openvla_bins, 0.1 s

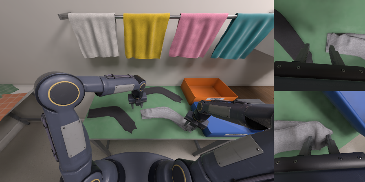R 354 241 616, 0 70 71, 74 48 -47, 36. L 2 108 639, -1 67 74, 99 -9 10, 51. Base. Head 0 45. Camera 622, 0 -71 -71

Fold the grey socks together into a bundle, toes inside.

127 127 129 129 127 129 60 128 128 128 128 128 128 118 128 128 128 128 128
